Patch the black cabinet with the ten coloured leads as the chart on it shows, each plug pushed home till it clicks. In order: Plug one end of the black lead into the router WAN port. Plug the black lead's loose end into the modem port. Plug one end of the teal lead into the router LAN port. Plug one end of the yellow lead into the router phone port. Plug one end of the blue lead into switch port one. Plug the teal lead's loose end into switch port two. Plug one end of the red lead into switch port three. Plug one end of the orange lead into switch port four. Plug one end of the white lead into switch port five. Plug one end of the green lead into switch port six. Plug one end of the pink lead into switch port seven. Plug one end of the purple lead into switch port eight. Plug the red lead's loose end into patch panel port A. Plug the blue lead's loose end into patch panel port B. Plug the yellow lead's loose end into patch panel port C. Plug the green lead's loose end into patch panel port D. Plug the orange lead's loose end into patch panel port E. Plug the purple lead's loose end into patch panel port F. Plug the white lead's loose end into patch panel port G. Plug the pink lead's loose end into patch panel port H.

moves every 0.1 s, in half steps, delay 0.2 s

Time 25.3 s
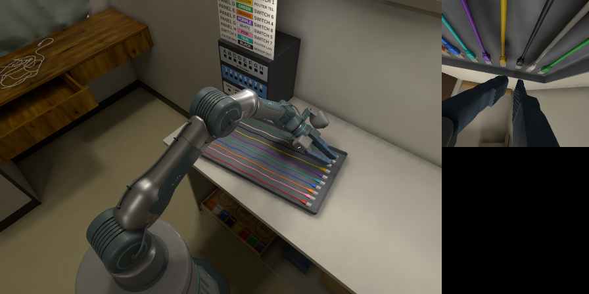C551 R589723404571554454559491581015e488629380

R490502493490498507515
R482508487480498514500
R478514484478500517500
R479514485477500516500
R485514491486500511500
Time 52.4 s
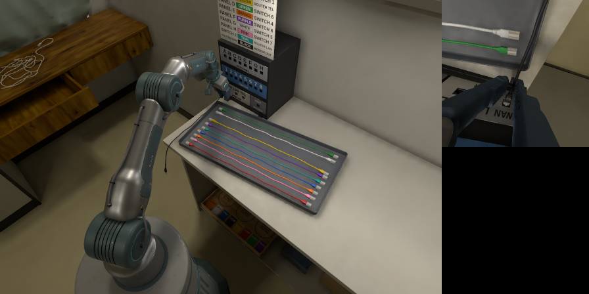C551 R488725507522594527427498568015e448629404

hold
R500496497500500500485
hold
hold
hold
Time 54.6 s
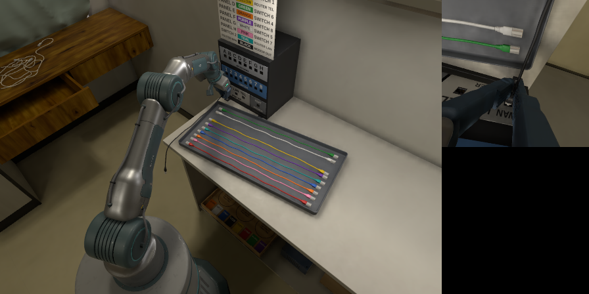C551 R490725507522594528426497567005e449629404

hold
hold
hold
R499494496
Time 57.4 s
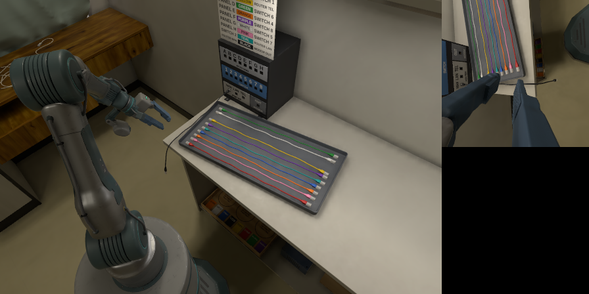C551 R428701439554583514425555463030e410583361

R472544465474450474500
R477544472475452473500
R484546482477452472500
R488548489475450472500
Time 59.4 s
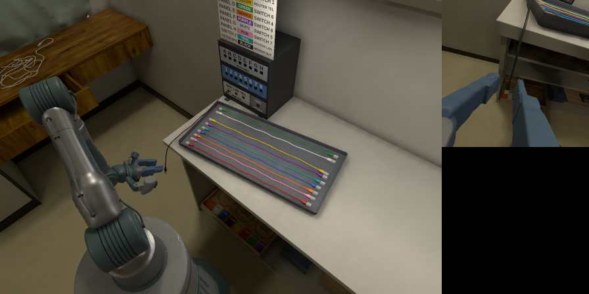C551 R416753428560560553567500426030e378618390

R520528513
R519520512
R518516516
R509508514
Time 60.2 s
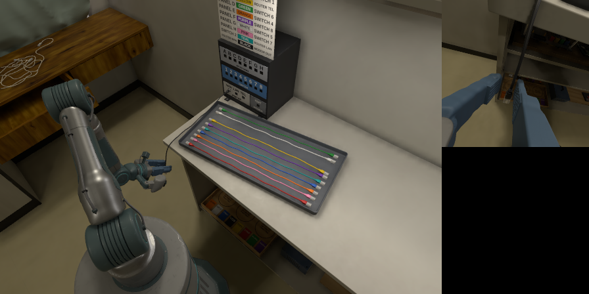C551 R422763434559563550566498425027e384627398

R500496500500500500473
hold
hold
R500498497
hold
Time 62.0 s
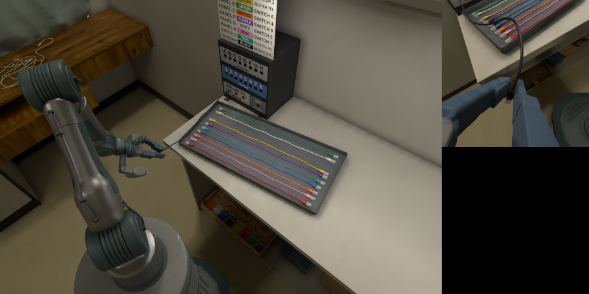C551 R422734433563572529500537407010e394600381

R521430501526548530500
R524434501525548529500
R527440502524548529500
R531442504523548528500
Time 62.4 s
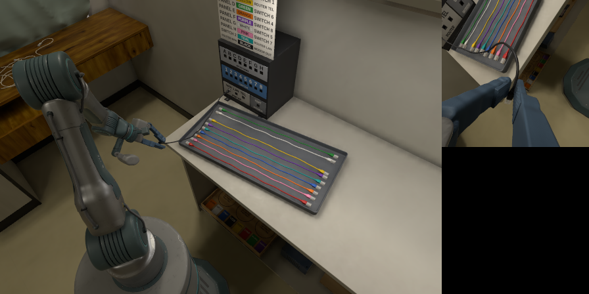C551 R426719433555581521459548423010e404589370

R537444510524548527500
R546444516525548527500
R555442519526550526500
R561442521527550526500
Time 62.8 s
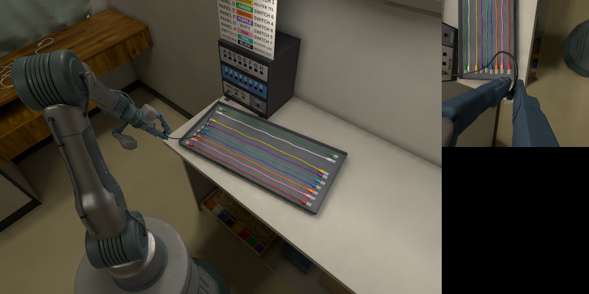C551 R433708435544588518426547452010e414582359

R569446526527548524500
R577450529527548523500
R583456533526550524500
R589466535526550523500
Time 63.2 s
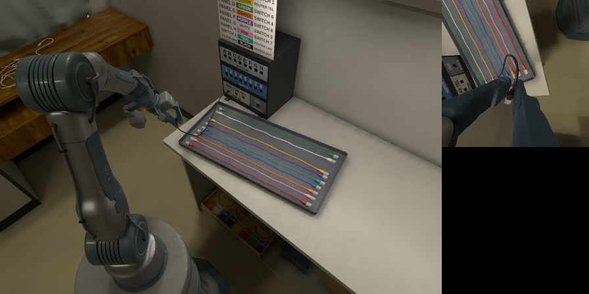C551 R447696441534592521407536492010e422578352

R594484538524548520500
R598500535520546520500
R598516536516542517500
R597526534513536513500
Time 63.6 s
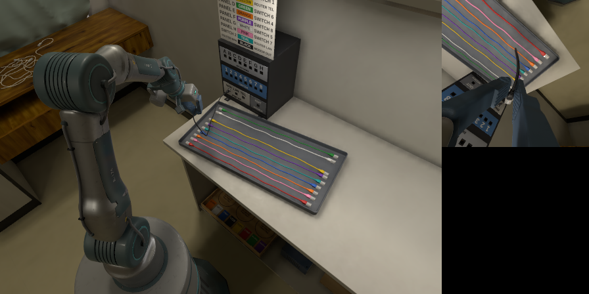C551 R466691449527593526407518531010e429578352

R595536533513530510500
R594540533511526508500
R590546532509524506500
R587552535508522504500
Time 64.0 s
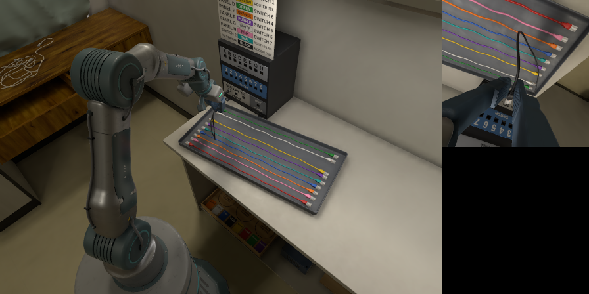C551 R487698457524593528417504556010e440584362

R582558535508518504500
R575562536507512502500
R557558532506506500500
R535554527504504499500
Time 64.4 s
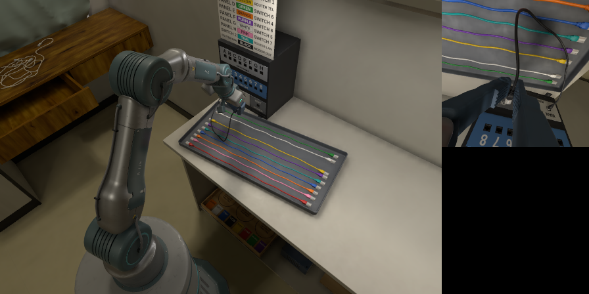C551 R506710464524593530427497568010e451594373

R520550520501500499500
R513546515
R507528510
hold
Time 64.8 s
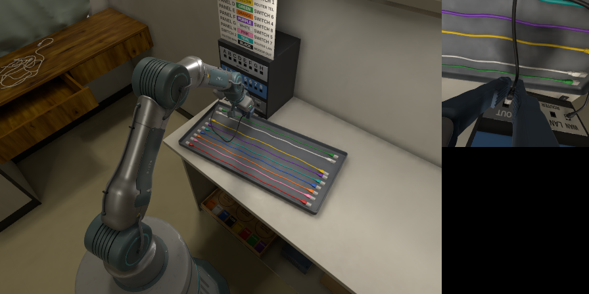C551 R513722470524592530428496569010e459604381

hold
hold
hold
hold
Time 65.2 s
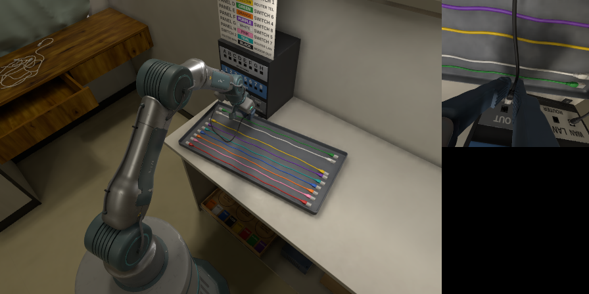C551 R514724471524592531428496569010e460607384

R500498497
hold
R500500497
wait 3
R510494510501502501500
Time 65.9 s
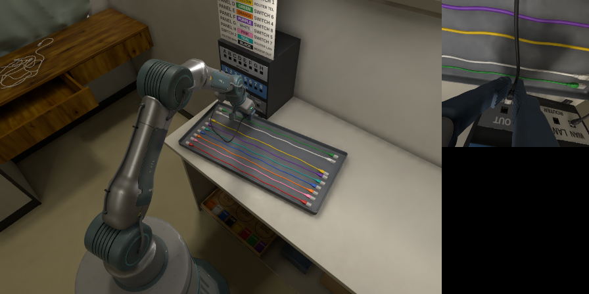C551 R514725471524592531428496569010e460607384

R521494521501504504500
R523496523
R517496514
R510494507
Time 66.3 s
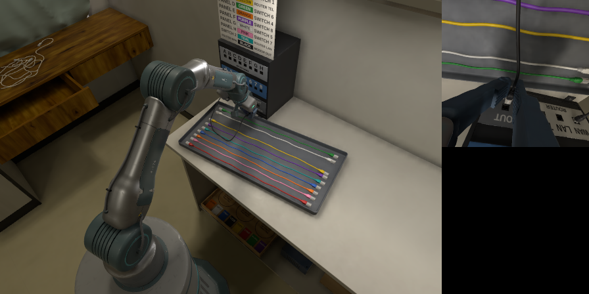C551 R517724474523592530429495570010e461609385

R509494505
R507496504
R507498504
R506498506
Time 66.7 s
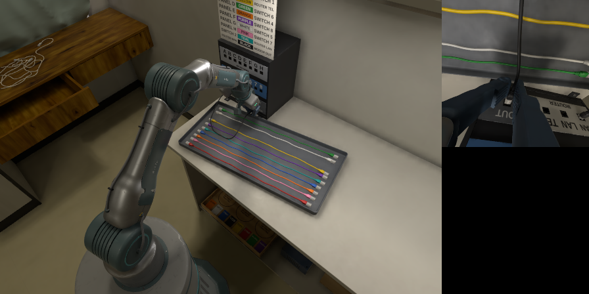C551 R519724476523592531429494570010e463612386

R506496506
hold
hold
hold
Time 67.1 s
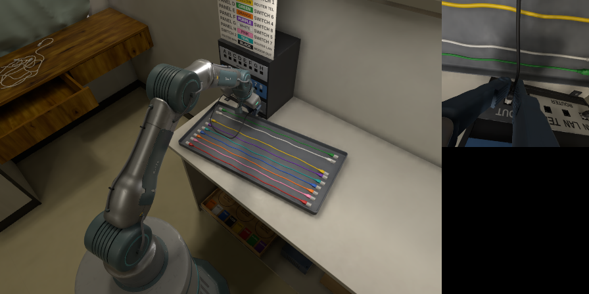C551 R520724477523592530429494570010e463613387

R507496504
R511496508
R514496511
R514496514
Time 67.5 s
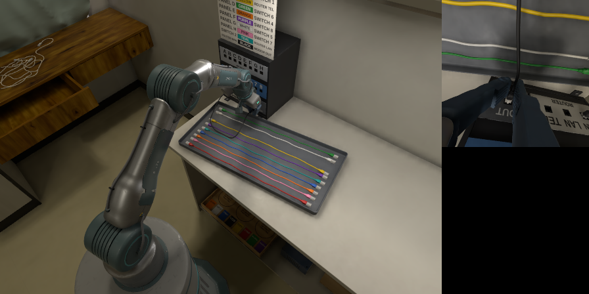C551 R520724478523592530429494570010e464614387

hold
R511496508
hold
hold
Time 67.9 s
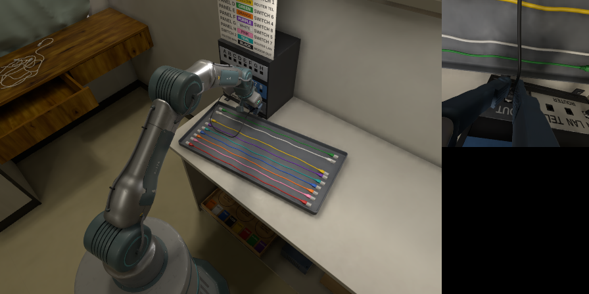C551 R521724479523593530429495571010e464615388

R513496510
R514496511
R516496512
R514494511
R507494504
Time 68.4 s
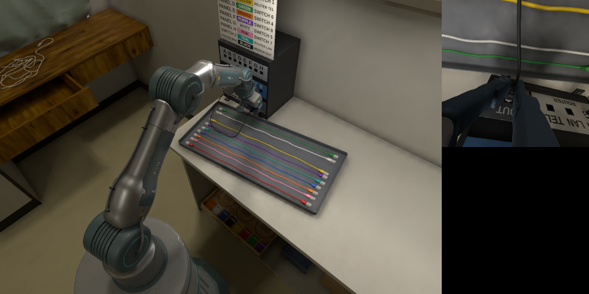C551 R521724479523593530429495571010e465616389

R500494497
R499494496
hold
hold
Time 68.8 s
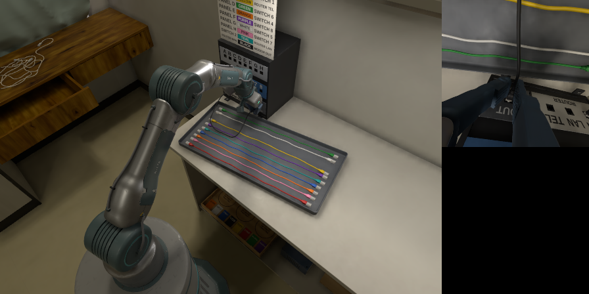C551 R522724479523593530429494570010e464615388

R500494497501502499510
R500494497501502499506
hold
hold
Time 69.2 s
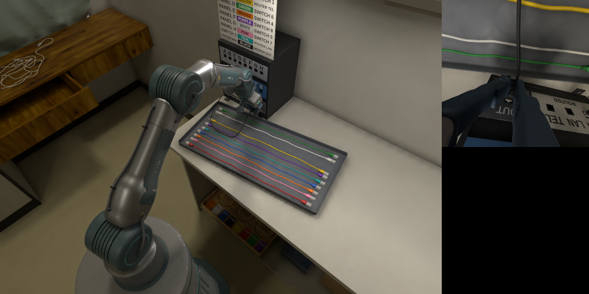C551 R522724479523592530429495571013e464615388

R497492494
R493482493
R490462488
R485440481
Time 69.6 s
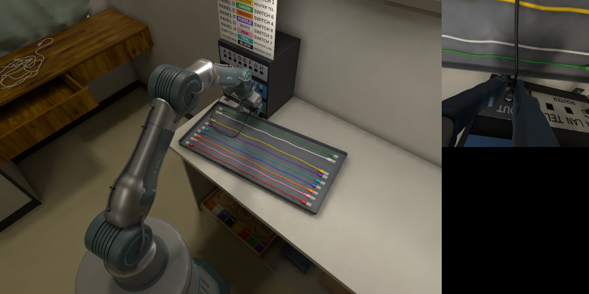C551 R521723478524592531430494571016e464614388

R485434455497502500500
R489444418492508503500
R501460388489514506500
R516472376486520506500
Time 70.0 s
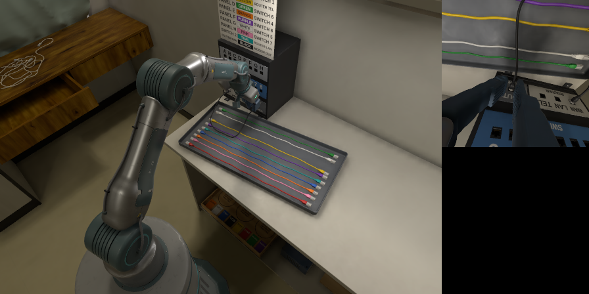C551 R518712472524593529430495572016e460606382

R531484376485526505500
R549494383486534501500
R564500386485540497500
R575502391485544493500
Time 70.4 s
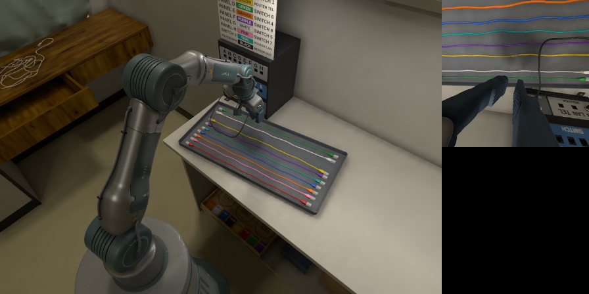C551 R523707447524596517443500582016e459595370

R582504397487546490500
R588504402488548488500
R588504407489548483500
R585504414492548479500
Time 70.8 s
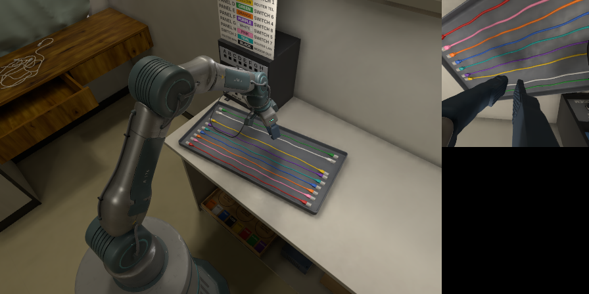C551 R538708425531595500472509595016e463594365

R578504420493546476500
R571504428493542473500
R563504439493540472500
R555504447495536470500
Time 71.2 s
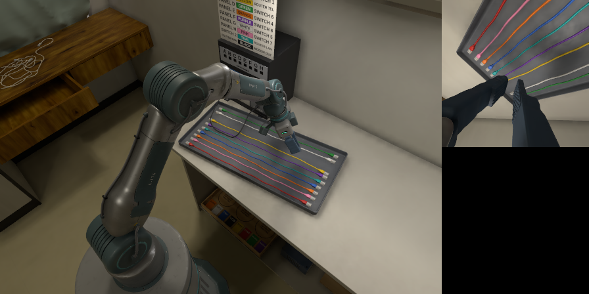C551 R555709407541589482507516598016e470597363

R548506453497532470500
R540510457497530468500
R535518462497528468500
R532524468499524469500
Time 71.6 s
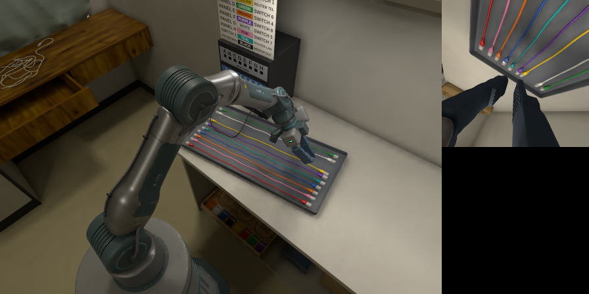C551 R567710397552579468534515593016e475601365

R530530470499520468500
R526534474501518467500
R522534476504514467500
R521532481507512468500
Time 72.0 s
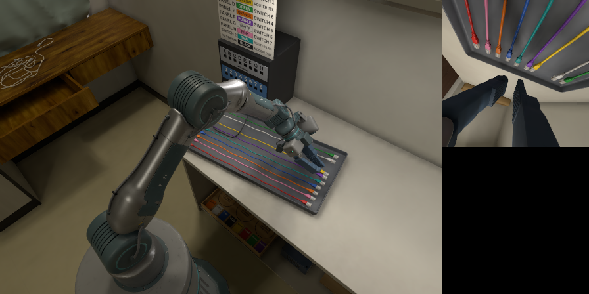C551 R574716390562566458552505585016e480608369

R516524484505508475500
R506514492503504487500
hold
R499496499
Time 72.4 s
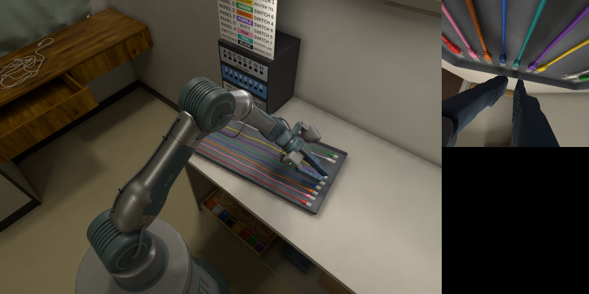C551 R578723386570555455558492581016e484615372

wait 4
R497496500
hold
hold
R497498500
hold
R497498503499500499514
R493500518491504503500
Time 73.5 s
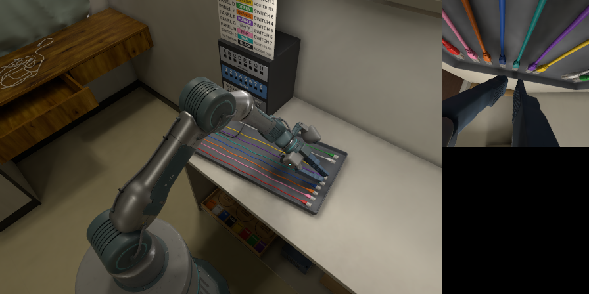C551 R578723386571555455558491581016e484616373

R487504535486510508500
R481508547484512512500
R481510545485512513500
R485514532490510510500
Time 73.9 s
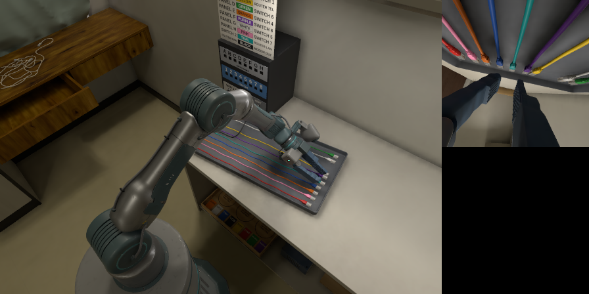C551 R576724390568554450561497579030e484620376

R492516516495506506500
R496516505
R498514501
R505508507
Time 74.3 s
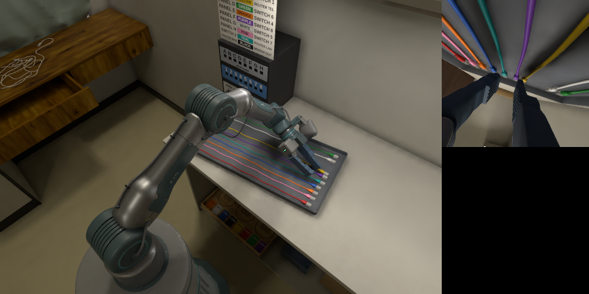C551 R574727397559554441567508574030e485629383

R509500513
R510496518
R511498516
R516498516
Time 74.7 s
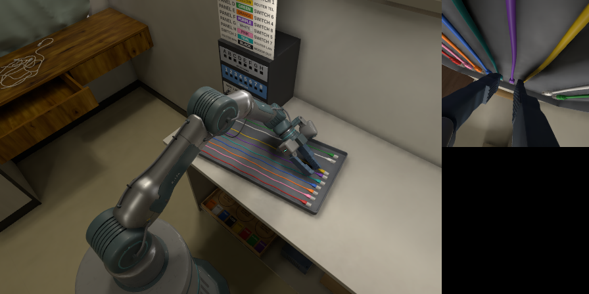C551 R575729399559554441567508574030e485632384

R518496512
R519496506
R519496499
R520498491
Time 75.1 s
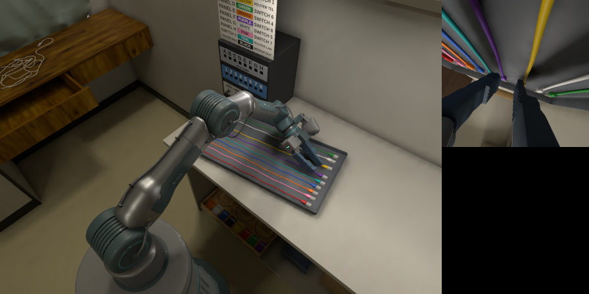C551 R578729403559554441567509574030e487636385

R521498485
R521498481
R515496480
R507492485
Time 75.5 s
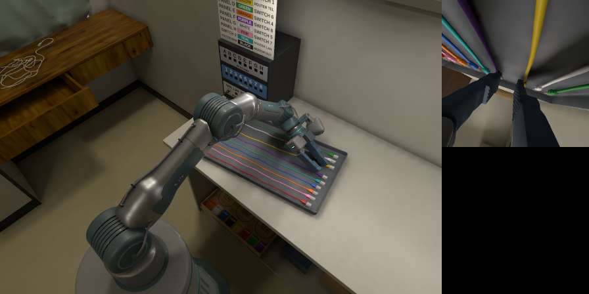C551 R582729401559554441567508574030e489638384

R502486492
R498480497
R495476496
R486482483497496502500
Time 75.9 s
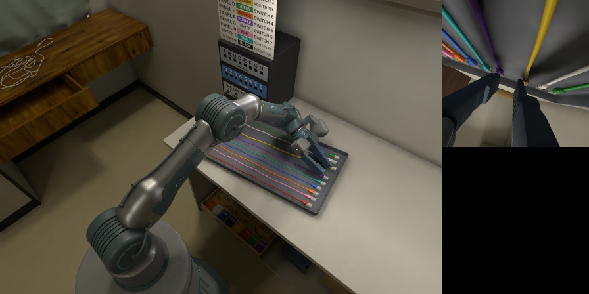C551 R585728399559554441566508574030e490637383

R474492467494490502500
R467500457495488503500
R467502459496488505500
R474506469497490504500
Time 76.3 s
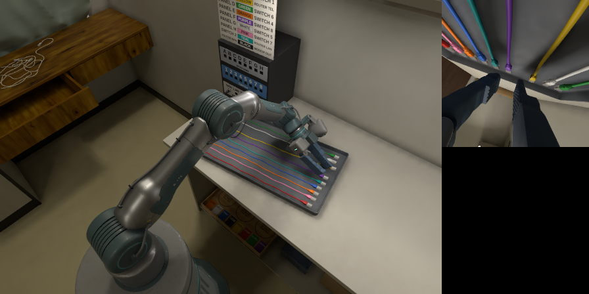C551 R582725395561553442564511576030e488631381

R483512479
R491514489500498500500
R497514497
R502506505
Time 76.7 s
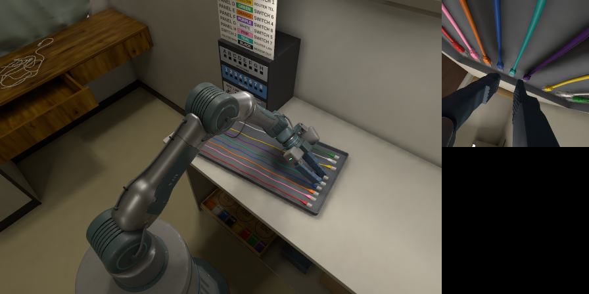C551 R577727389564554445558513581030e486624378

R507500510
R508496514
R508496514
R505492507
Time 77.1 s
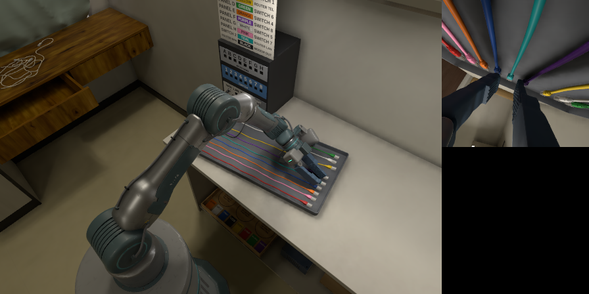C551 R577729389564554445557513581030e487626379

R500484500
R498478496
R496478495
R488486483
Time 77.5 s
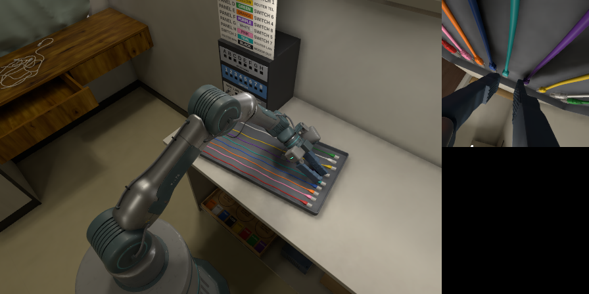C551 R579728391564554445557514581030e487626379

R479494468
R475500458
R477504462
R482508475
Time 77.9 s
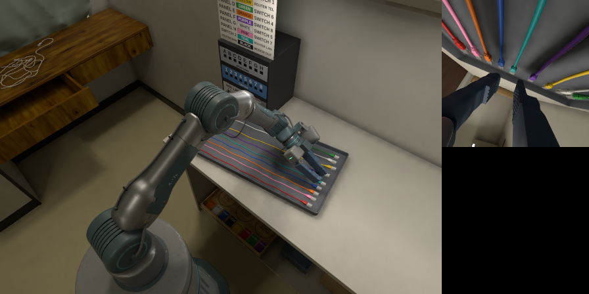C551 R577725388564554445557513581030e486622377

R491510489
R496512495
R499512498
R502506505
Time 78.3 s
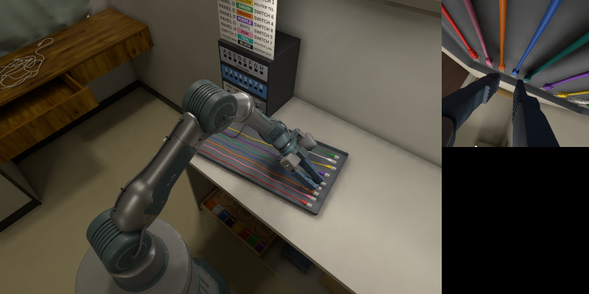C551 R573727382564554446557513581030e485620375

R505500511
R506498513
R507496512
R505490507
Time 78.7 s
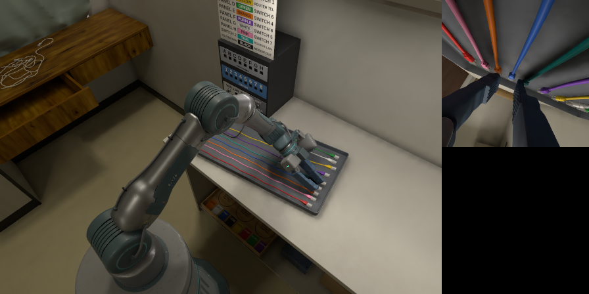C551 R574729383564554445557514581030e486622376

R500484500
R498478496
R499478498502500499485
R507480506510496493500
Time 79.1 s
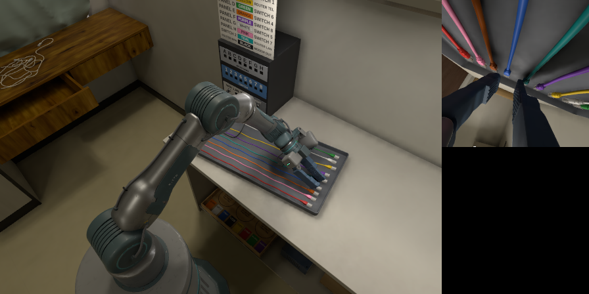C551 R575728385564554445557514581030e486622376

R515486513518494485500
R517486516523494484500
R516488516524494486500
R510490508516496492500
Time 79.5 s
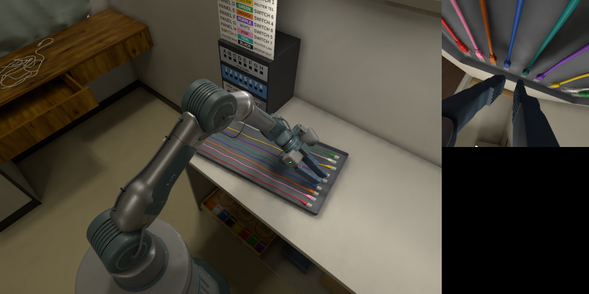C551 R577725386568554450556505583015e485618375

hold
R499498498502500499500
R497498500
hold
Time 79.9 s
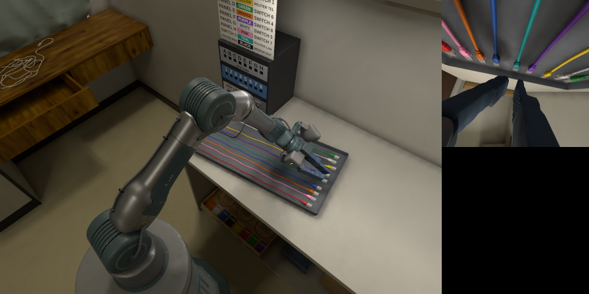C551 R579723389573555459554492584015e484616373

hold
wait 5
R503512497503494497500
R507524496506490495500
R505526496505492496500
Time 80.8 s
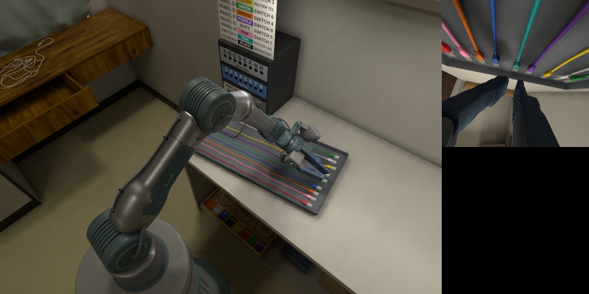C551 R579723389573554459554492584015e484616373

R499518498503496497500
R498514501
R497512500
R499506498507500496500
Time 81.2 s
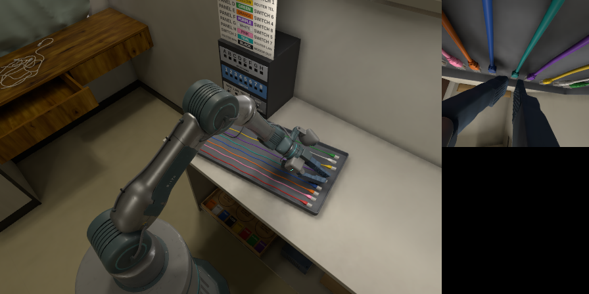C551 R580728388576554464549488586015e486618373

R497500497513500494500
hold
hold
hold
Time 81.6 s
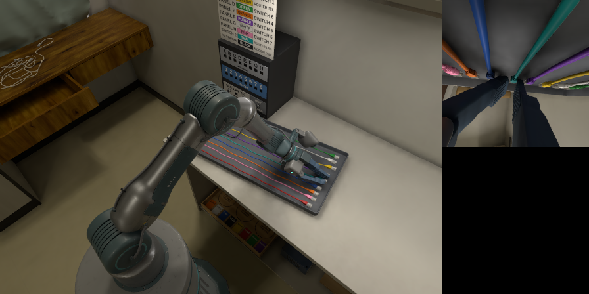C551 R580730388578553467549482586014e486618372

R499500499501500499494
hold
hold
hold
R497500497
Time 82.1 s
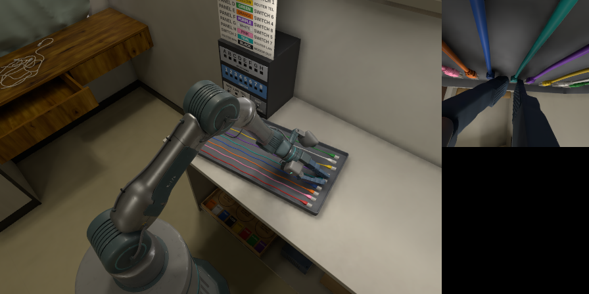C551 R580730388578553468549481585013e486618372

hold
R497496497
R497488497
R499478499
R499468499
